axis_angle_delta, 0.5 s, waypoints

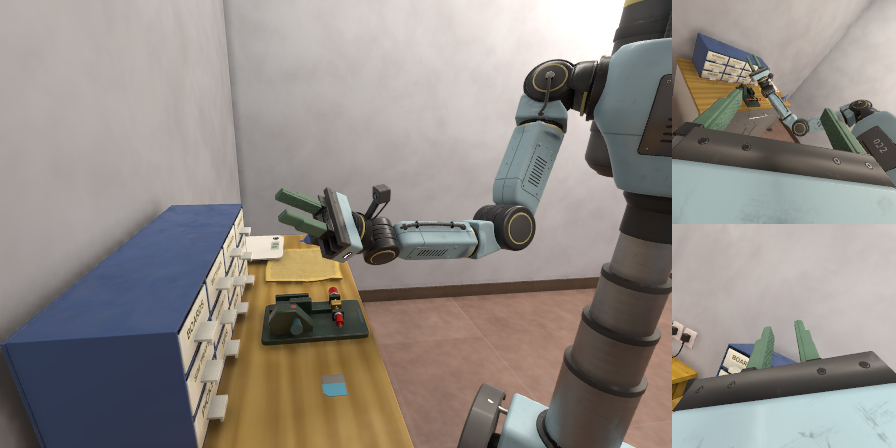R 613 -465 1091, 85 -25 46, -50 -67 55, 30. L 494 112 1247, -5 -100 -7, -92 1 39, 110. Camera 929 -132 1226, -75 -58 -33, -61 79 1

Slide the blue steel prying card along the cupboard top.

right position: 2.7 3.4 -8.5; rotation: 0.46 0.89 0.01 32.7
left position: 0.0 0.0 0.0
